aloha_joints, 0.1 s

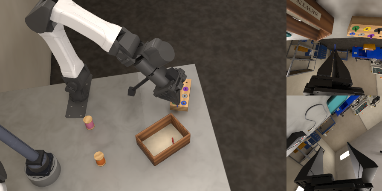R joints -57 -60 167 10 18 2, 270 -327 127, 95 27 -14, -18 87 46, 75. L joints 17 -9 127 17 90 -1, 408 194 100, 67 -21 -71, 31 95 1, 4. Camera 417 -472 1009, -10 60 -79, 100 5 -8
[0.296, -0.160, 2.220, 0.298, 1.566, -0.026, 0.05, -1.003, -1.047, 2.912, 0.176, 0.322, 0.039, 1.00]

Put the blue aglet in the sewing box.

[0.421, -0.162, 2.187, 0.368, 1.601, 0.014, 0.00, -1.003, -1.047, 2.912, 0.176, 0.322, 0.039, 1.00]
